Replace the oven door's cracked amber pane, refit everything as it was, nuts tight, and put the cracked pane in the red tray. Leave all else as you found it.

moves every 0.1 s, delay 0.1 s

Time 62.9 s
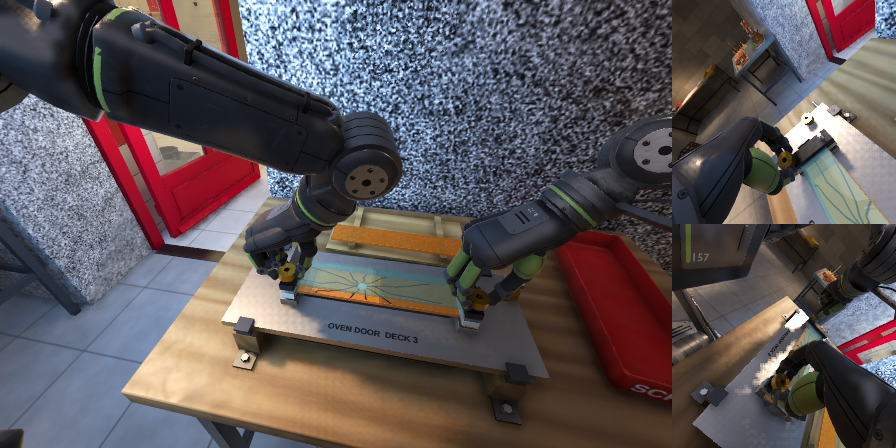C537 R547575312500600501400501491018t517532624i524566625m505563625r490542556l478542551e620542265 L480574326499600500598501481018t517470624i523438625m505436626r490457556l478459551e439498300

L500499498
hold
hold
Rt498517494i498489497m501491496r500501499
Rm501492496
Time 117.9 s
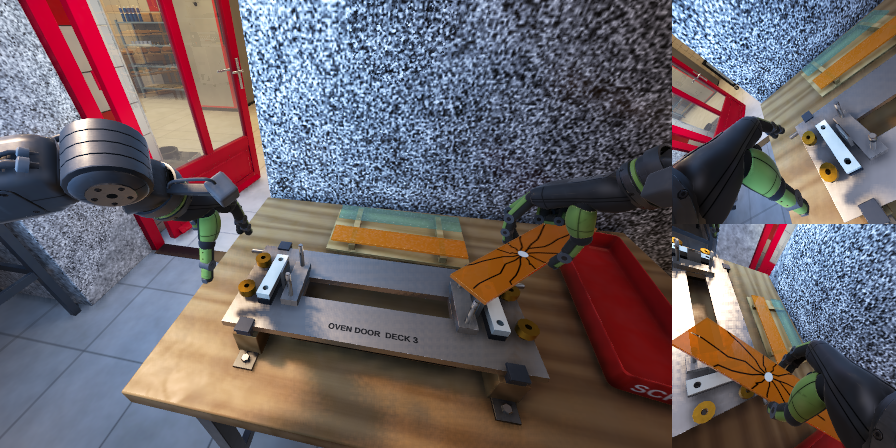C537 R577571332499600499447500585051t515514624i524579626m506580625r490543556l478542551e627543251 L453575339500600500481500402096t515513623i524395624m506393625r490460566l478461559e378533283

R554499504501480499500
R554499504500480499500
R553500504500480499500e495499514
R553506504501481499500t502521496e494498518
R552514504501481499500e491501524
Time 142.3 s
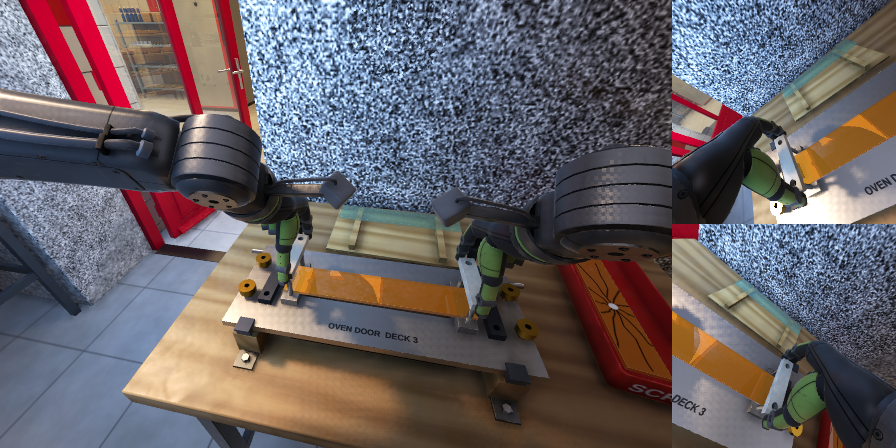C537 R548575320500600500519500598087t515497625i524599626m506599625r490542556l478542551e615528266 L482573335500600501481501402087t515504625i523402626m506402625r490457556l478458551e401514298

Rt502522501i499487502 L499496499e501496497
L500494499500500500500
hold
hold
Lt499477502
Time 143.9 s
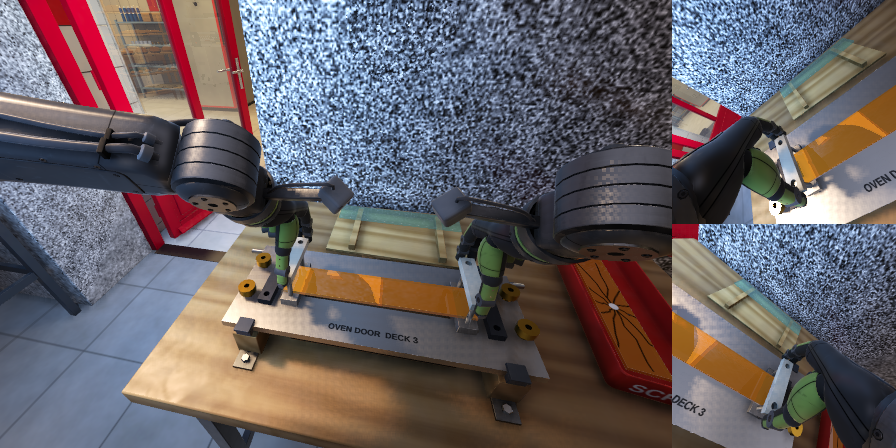C537 R548575320500600500519500598087t515497625i524599626m506599625r490542556l478542551e615528266 L482574334500600500480500402087t515505625i523402626m506402625r490457556l478458551e401514298

R500500500498500501500 L500500500498500500500
R500502501496500501500 L500502501496500501500
R500506501496500500500 L500506501
R500510500499500500500 L500510500
R500513498502500500500 L499514499502500499500
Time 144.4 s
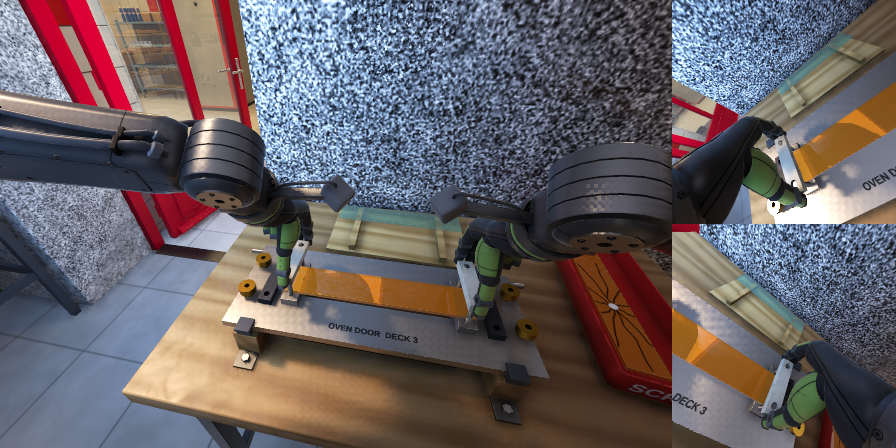C537 R548577320500600496519504598087t515497625i524599626m506599625r490542556l478542551e614528267 L482576335499600496480496402087t515505625i523403626m506403625r490457556l478458551e402514299

R500516497504500499500t500522501m500489501e502504500 L499516498504500499500
R500513498504500499500 L499513498
R499508499 L500509498
R499504499 L500505498
R500502499 L499502499
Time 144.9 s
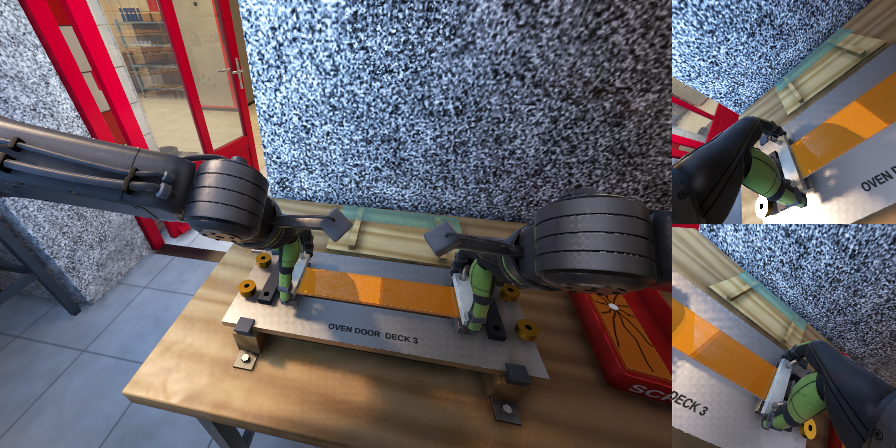C537 R548584320500600500519500598087t515497625i524599626m507599626r490542556l478542551e615531268 L482583334500600500480500402087t515505625i523403626m506403625r490457556l478458551e402517301

L499501499
hold
Lt499476502m501511500
hold
Rt500516501i499490502m500492500 Lt499482502i500509501m501509500
R500500499t500505501i500497501m500497500 Lt500494501i500503500m500503500
Rt500499500i500501500m500501500 L500501499t500501500i500499500m499499500
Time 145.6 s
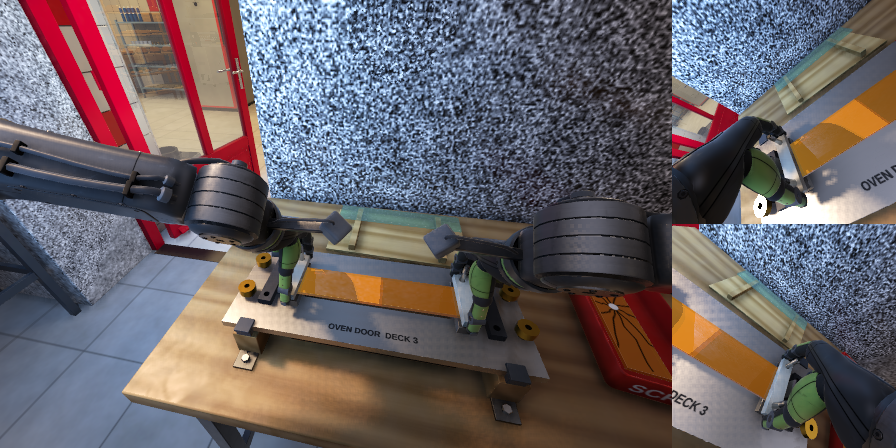C537 R548585320500600500519500598087t515497625i524599626m507599626r490542556l478542551e615531268 L481583334500600500480500402088t515505625i524402626m506402625r490457556l478458551e402517301

Rt500497500i500503499m500503500 L500500499t500503499i500497500m499497500
R499498499t500496500i500505499m500505500 L500497499t500504499i500495500m499495500
R499489499t500493499i500505499m500506500r500499502l501498502 L500489500t500505499i500494499m500492500r500500503l501502502e499494494
R500479499m500504500r500498506l501497503 L499481500r500501504l500501503e498492491
R500470498r500500505l500498505 L496480499m501497500r500502507l501502506e494495491
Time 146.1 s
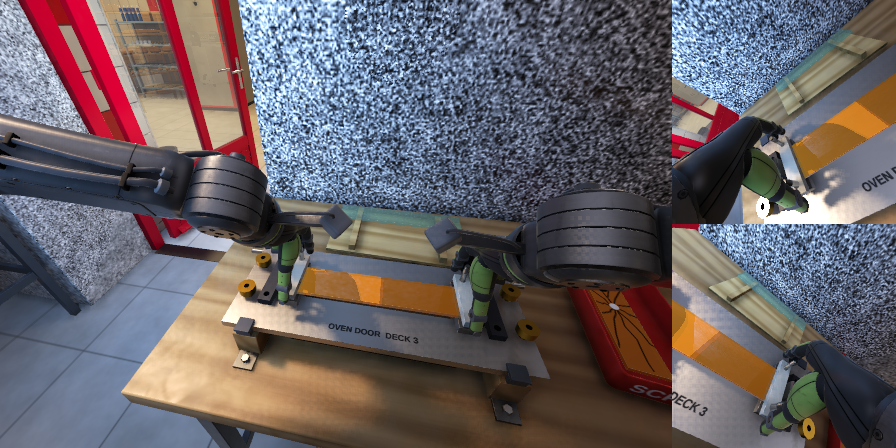C537 R548582320500600500519500598096t515490624i524606624m507605626r490542557l478540552e615530267 L481581334500600500480500402096t515511623i524395625m506395625r490458557l478459552e402516300

R499467500r500499503l500499504 L490483500r500501504e489500491
R498478506r500500502 L477491503r500500504l500501502e478509487
R498492514r500500502l501500502 L464497506r500500502l500500502e468518481
R496499528r500500502l501500502 L455499508
R494499540r500500502 L452499508501499500500r500500502
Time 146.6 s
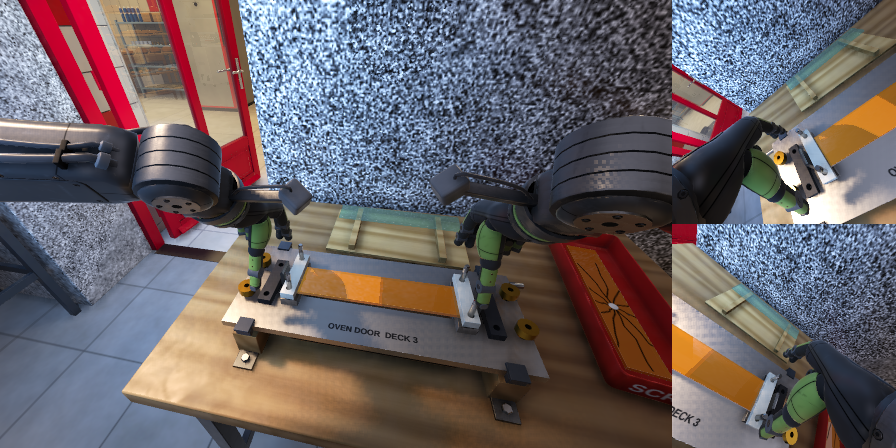C537 R548571327500600500519500598096t515488623i524606624m507606626r490541563l479539558e612526269 L467575337500600500480500402096t515512623i524395625m506394625r490459564l478461558e388522290

R494500548r500500502l500500502e481500524 L459500507l500500502
R494500551r500500502e478500525 L471500504r500501502
R494499553e476503526 L485498502
R495499553501501500500r500499501e473505527 L495498500
R495500553e471505526 L499499499
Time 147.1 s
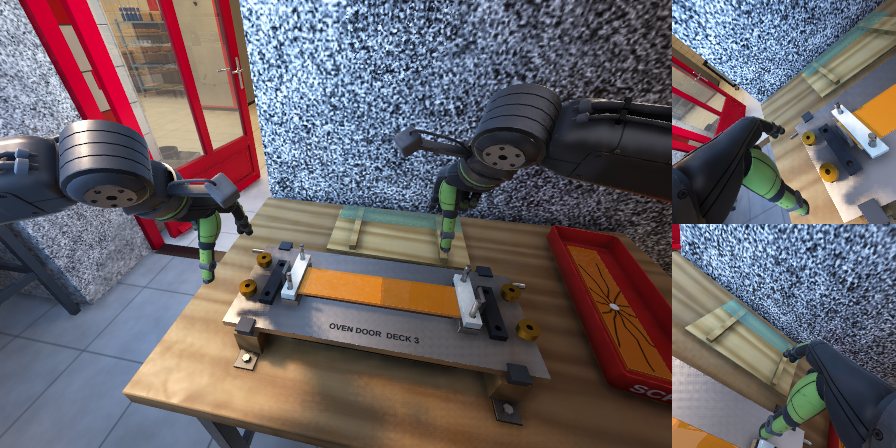C537 R545571352500600499519500598096t515488623i524606624m507606626r490541566l478539560e603527280 L453575339500600501481501402096t515512623i524395625m506394625r490460566l478461560e379532283

R495500553e468506526
R494499553e465508525 L501499499
R494501552e461511525
R494510550501501501500e458516525
R495522547e457522523
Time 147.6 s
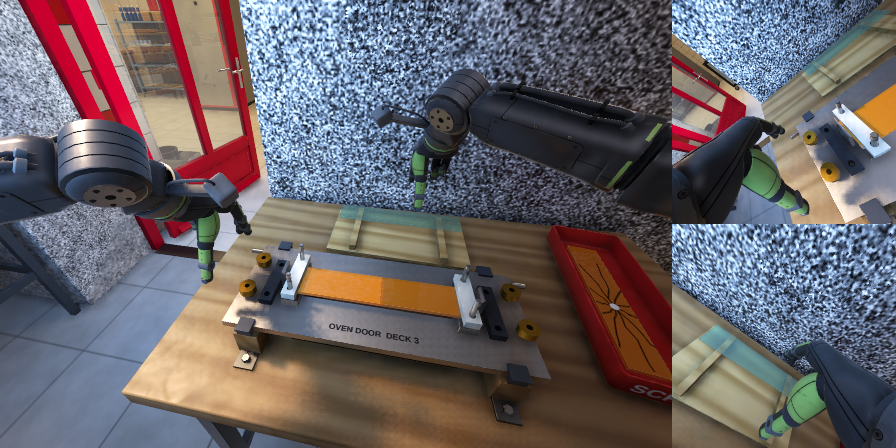C537 R542572381501600499520501598096t515488623i524606624m507606626r490540566l478539560e584531294 L453575339500600501481501402096t515512623i524395625m506394625r490460566l478461560e378532282

R497533536
R499540524
R500539512
R500532503
R501517499
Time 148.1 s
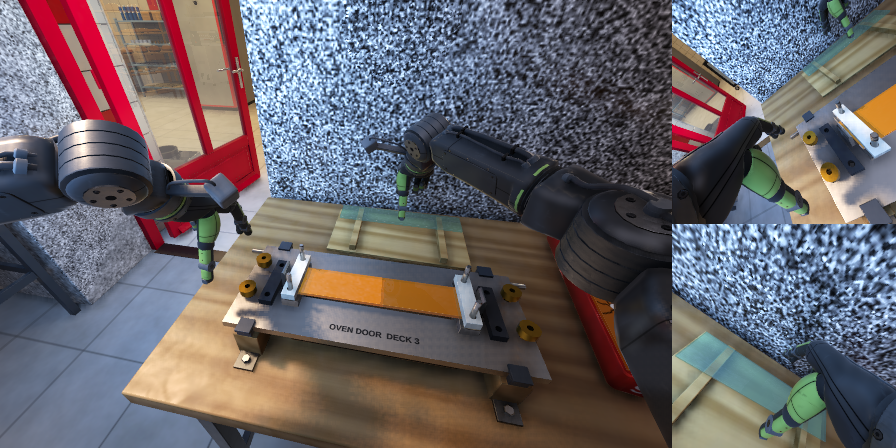C537 R540592396500600499520501598096t515488623i524606624m507606626r490540566l478539560e569544303 L453575339500600501481501402096t515512623i524395625m506394625r490460566l478461560e378532282

hold
hold
R500499498
hold
hold
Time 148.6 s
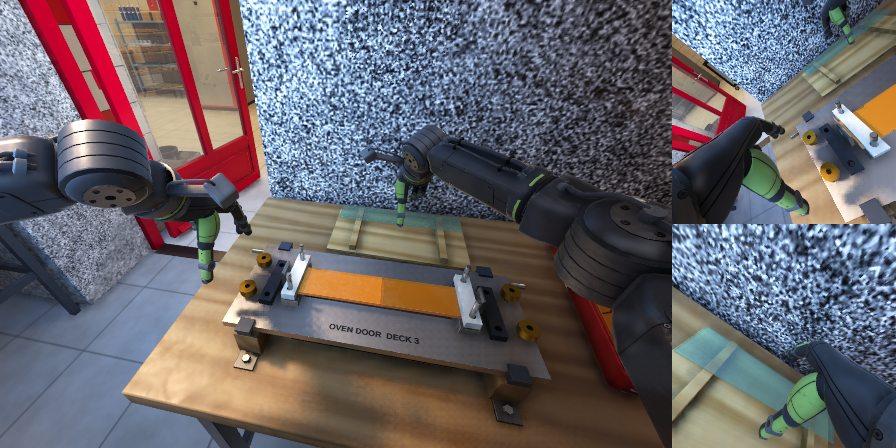C537 R540595396500600500520500598096t515488623i524606624m507606626r490540566l478539560e569546303 L453575339500600501481501402096t515512623i524395625m506394625r490460566l478461560e378532282

hold
hold
R502498498 L502498498
hold
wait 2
R500507499t500511501i500495501m500494499
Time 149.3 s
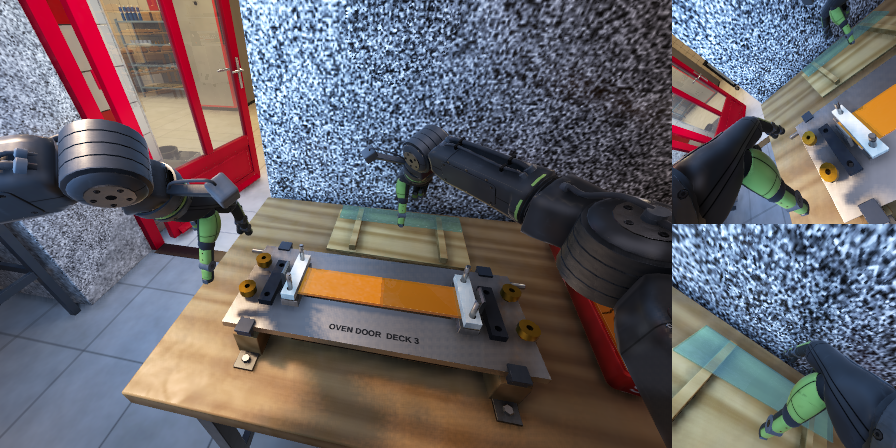C537 R540594396500600500521500598096t515488623i524606624m507606626r490540566l478539560e570546303 L453575339500600501481501402096t515512623i524395625m506394625r490460566l478461560e379532282

R500514499t500516501i500488501m500488499
R500513499t500511501i500487501
R501508499t500506500i500490500m500495500
Rt500502500i500496500m500495500
Rt500506500i499500500m500497500
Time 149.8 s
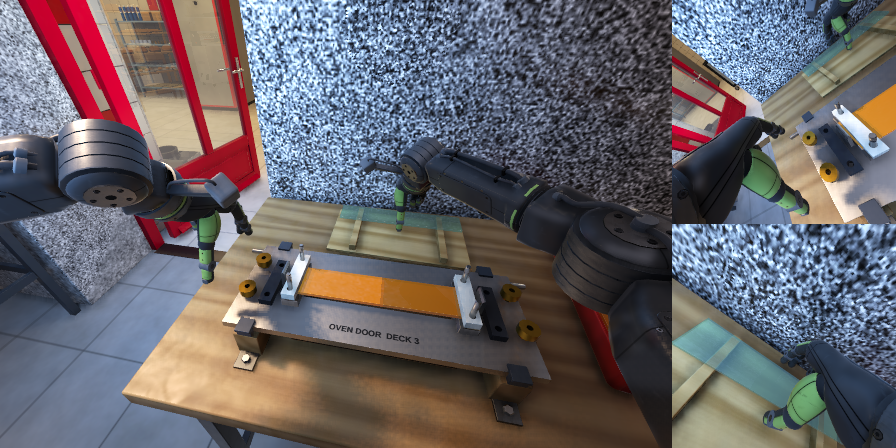C537 R540600396500600500521500598076t515502624i524591626m507595625r490540566l478539560e570549303 L453575339500600501481501402096t515512623i524395625m506394625r490460566l478461560e379532282

Rt500513500i499497500m500493500r500500498l501501498
R501499499t500500501i500499500m500498500r501500500l501500500
Rt500504500i500495500m500494500r500500501
Rt500503500i501489500m500488500r500500501l500500501
R500500499t500509500i500489500
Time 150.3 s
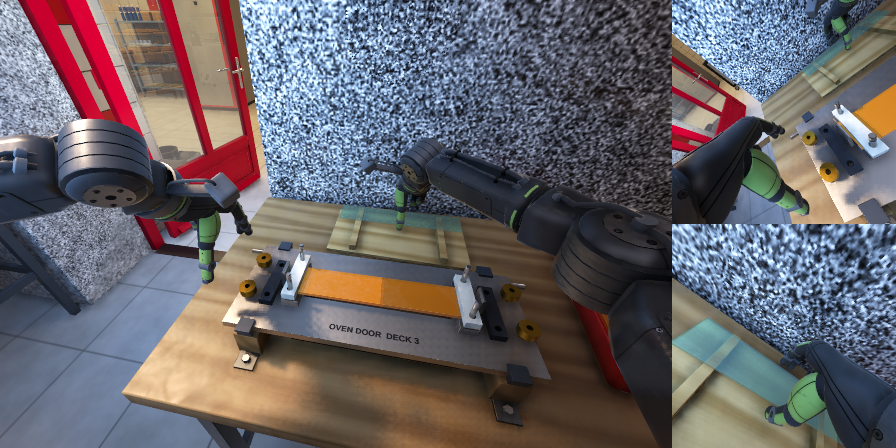C537 R540600396500600500521500598064t515508625i523588626m507587625r490540566l479539559e570549303 L453575339500600501481501402096t515512623i524395625m506394625r490460566l478461560e379532282

Rt500502500i500499500m500499500
Rt500508500i500499500m500499500r500500498l500500499
R501499498t501516498i499496500m500495499r500500497l501500497
Rt501520497i499492499m500492498r500500497
R501497499t501517497m499491498r500500497
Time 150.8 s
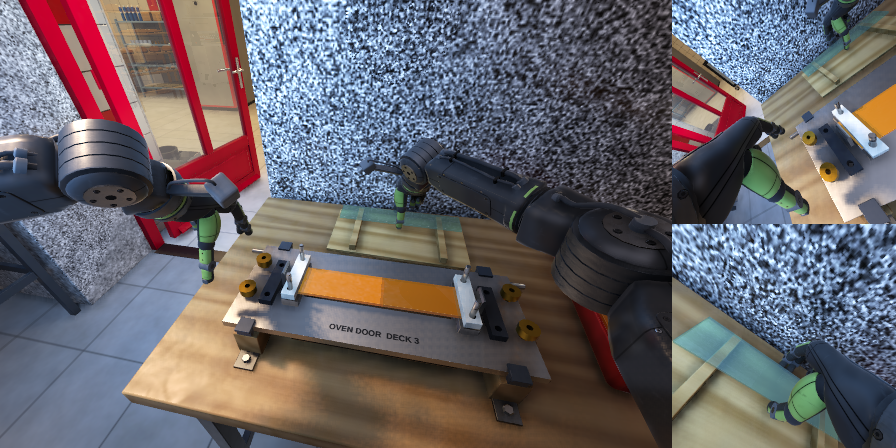C537 R540600396500600500520500598052t515515625i523582626m507581625r490540564l479539558e570549303 L453575339500600501481501402096t515512623i524395625m506394625r490460566l478461560e379532282

R501495499t501519497i499488499m499487498r500500497l501500498
R501491499r500500497l500500498
R501489499i500488499r500500497l500500498
Rt501520496r500500497l500500498
R500495498
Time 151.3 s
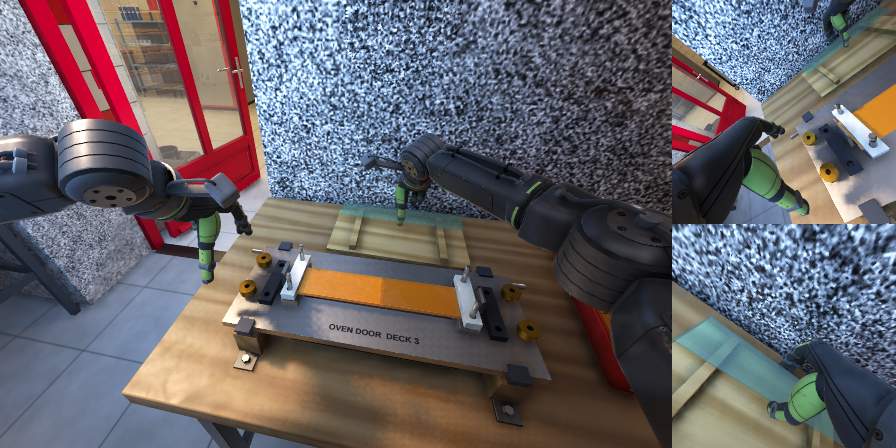C537 R540598396500600500521500598051t515514625i523580626m506580625r490540560l479539554e570548303 L453575339500600501481501402096t515512623i524395625m506394625r490460566l478461560e379532282

Rt501521496i499490498m500489497r500501498l500501498
hold
R501497498
R500489496m500490498r499501499l500501499e499492500
R499478493e501484498
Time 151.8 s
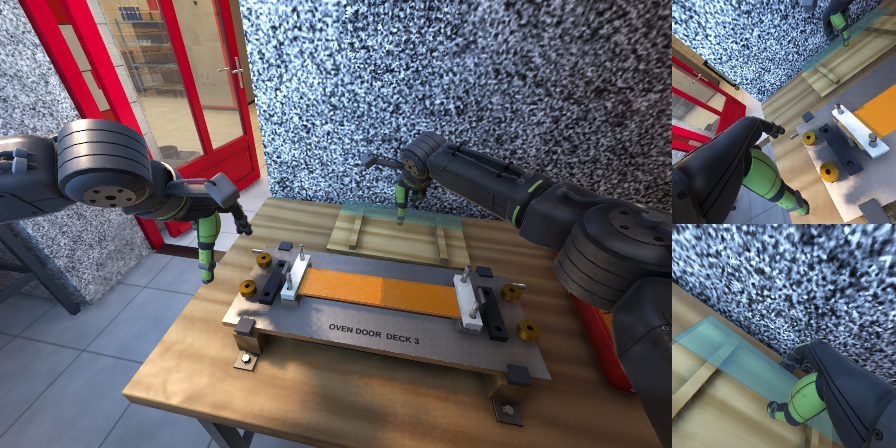C537 R540597396500600500521500598051t515514624i523580625m506580625r490541558l479540552e570548303 L453575339500600501481501402096t515512623i524395625m506394625r490460566l478461560e378532282

R495465482
R491456470r500501499l500501499
R488452458
R485454450
R483468447e518473483
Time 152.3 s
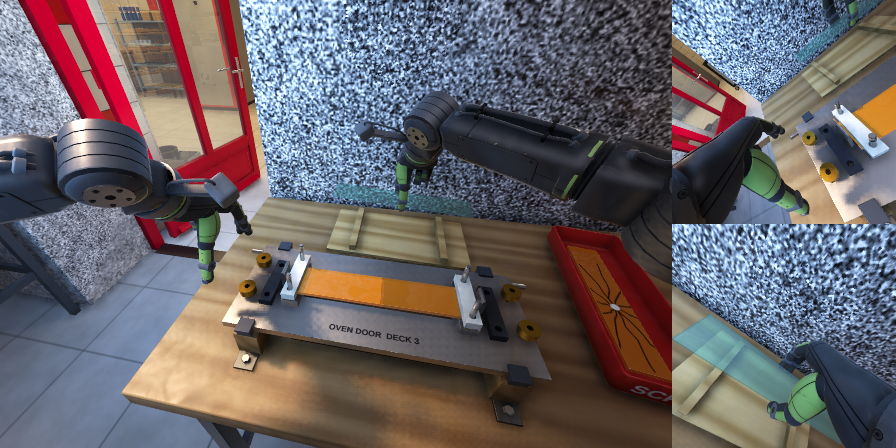C537 R534574378500600501521499598051t515514624i523580625m506580625r490542556l478542551e580532296 L453575339500600501481501402096t515512623i524395625m506394625r490460566l478461560e378532282

R483484447e515479485
R484495447499499499500e513486488
R483497447e511488489
R483498447e507488490
R483499447e504489492
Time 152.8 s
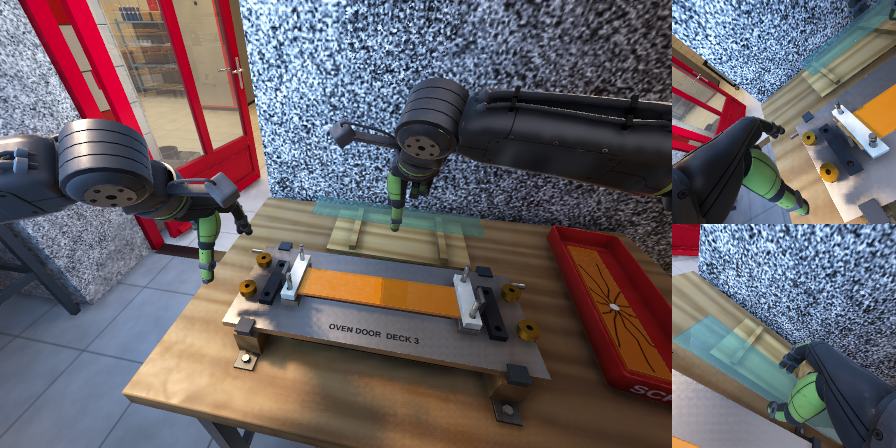C537 R525571353501600501520499598051t515514624i523580625m507580625r490542556l478542551e587524290 L453575339500600500481501402096t515512623i524395625m506394625r490460566l478461560e378532282

R483499448e501489493
R484499451e498488494
R488499461
R492498472
R496499484
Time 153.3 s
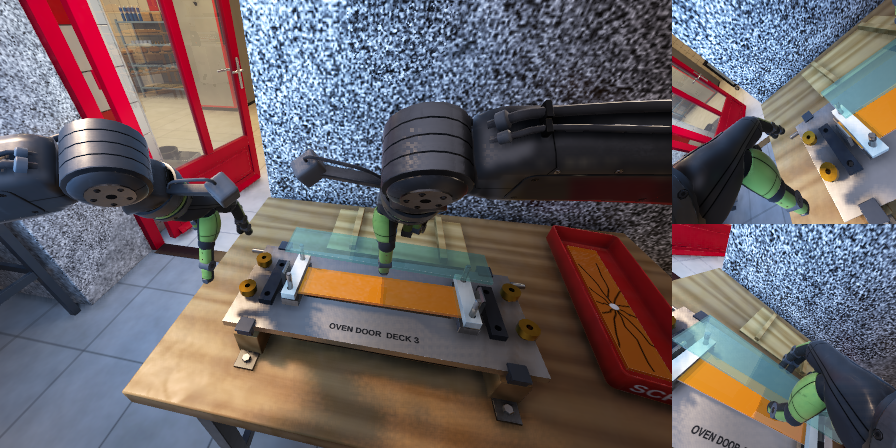C537 R518570329501600501520499598051t515514624i523580625m507580625r490542556l478542551e587518287 L453575339500600501481501402096t515512623i524395625m506394625r490460566l478461560e379532283

R499499494
hold
R500498499
hold
hold
R500502498507499498500
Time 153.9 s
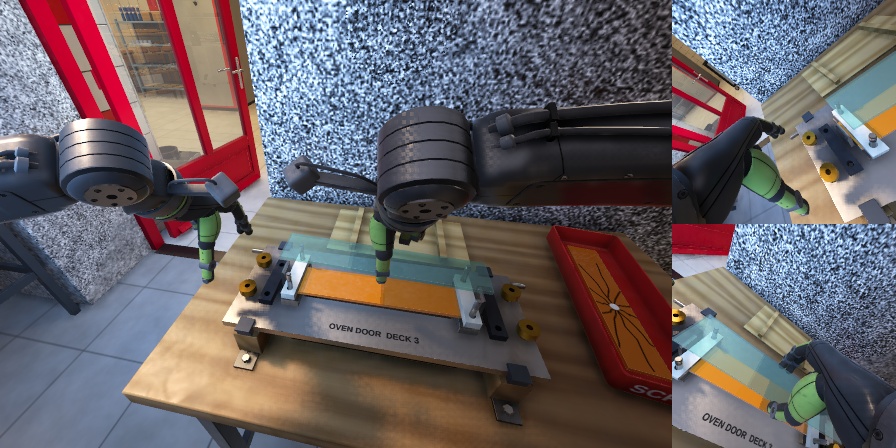C537 R517571327501600500520499598051t515514624i523580625m507580625r490542556l478542551e586517286 L453575339500600501481501402096t515512623i524395625m506394625r490460566l478461560e379532283

R499506498515498495500
R499507496517499495500
R500505495516500496500
R500503496510500498500
R500502497502500500500 L501499499
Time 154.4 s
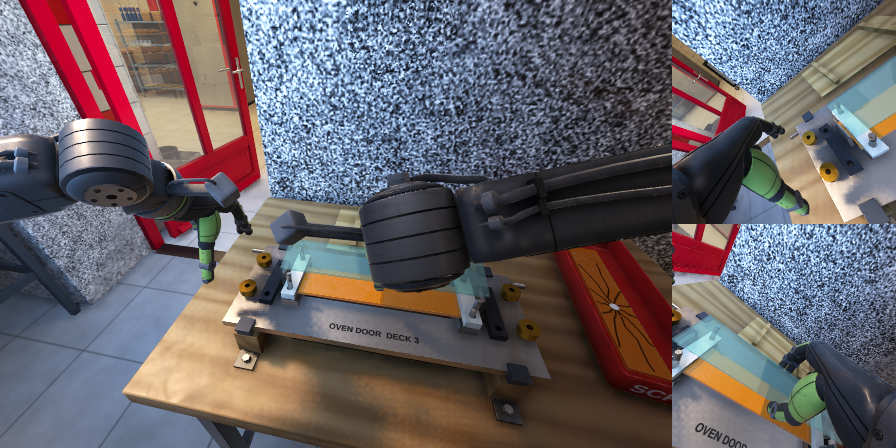C537 R516574327508597523517476595051t515514624i523580625m507580625r490542556l478542551e583515287 L453575339500600501481501402096t515512623i524395625m506394625r490460566l478461560e379532283

R501502498495500501500
R501501499490500502500
R501501501487500503500e506504500
R501501502486500503500
R502501501488500502500
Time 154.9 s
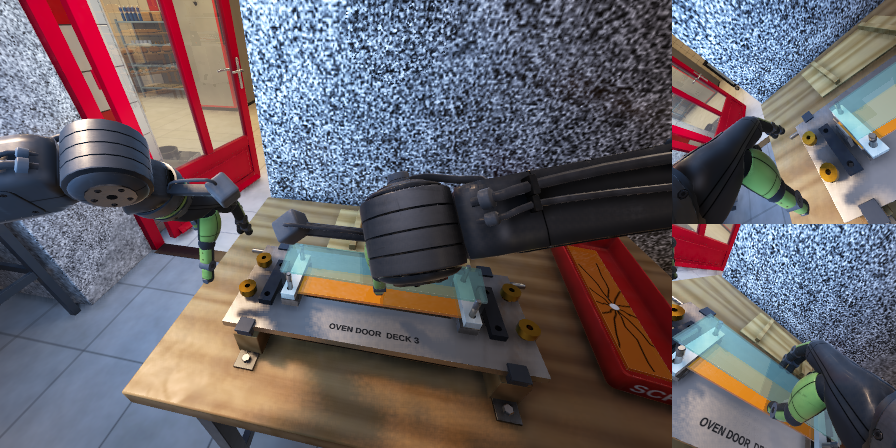C537 R516576326505599510518489598051t515514624i523580625m507580625r490542556l478542551e584518288 L453575339500600501481501402096t515512623i524395625m506394625r490460566l478461560e379532283

R502501500492500502500
R501500500496500501500
hold
hold
hold
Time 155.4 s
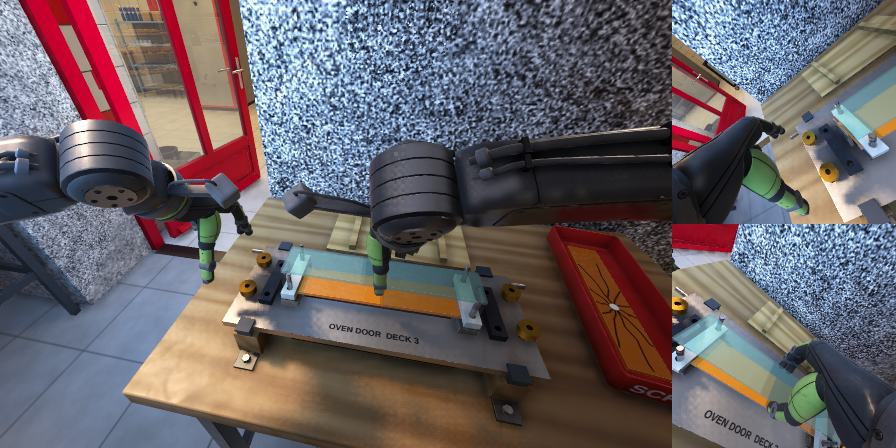C537 R516577326503600499518500598051t515514624i523580625m507580625r490542556l478542551e585519288 L453575339500600501481501402096t515512623i524395625m506394625r490460566l478461560e379532282

R501505499t500521496i500491499m500489497r500501499
R501512499
R501512499
R501508499
R501505499
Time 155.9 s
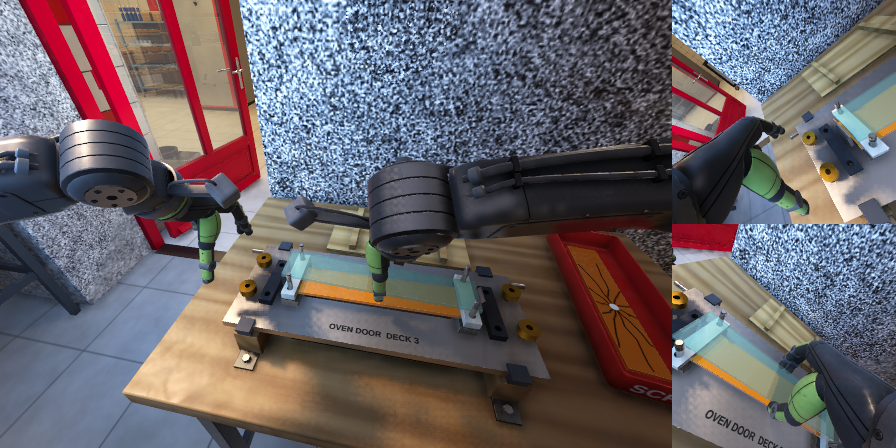C537 R516581327503600500518500598051t515514624i524580625m507580625r490543556l478542551e585522290 L453575339500600501481501402096t515512623i524395625m506394625r490460566l478461560e379532283

R500502499
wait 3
R501500499t500511499i500495500m499494499
Rt500501500i500500501m500499500
R501499498t500498500i500502500m500502500
R501497498t500496500i500504500m500504500
